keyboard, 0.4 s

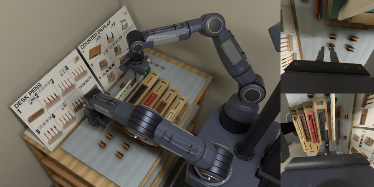R -13 974 842, 0 100 0, -84 0 54, 12. L -179 1114 663, 0 100 0, 84 0 -54, 18. Base. Camera 2058, 0 79 61, 100 -1 0

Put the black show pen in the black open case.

R> a1 f54 s25 x12
